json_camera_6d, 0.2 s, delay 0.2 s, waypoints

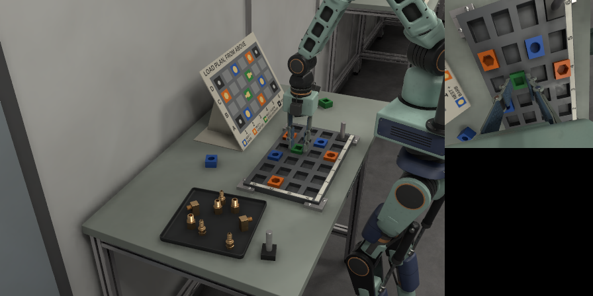R 246 -14 1574, 4 85 53, 89 21 -40, 35. Base. Camera 871, -4 -85 -53
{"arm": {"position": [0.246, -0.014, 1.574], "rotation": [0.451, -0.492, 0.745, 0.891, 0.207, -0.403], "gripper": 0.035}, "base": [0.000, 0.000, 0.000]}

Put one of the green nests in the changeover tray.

{"arm": {"position": [0.246, -0.013, 1.575], "rotation": [0.451, -0.492, 0.745, 0.892, 0.207, -0.403], "gripper": 0.045}, "base": [0.000, 0.000, 0.000]}
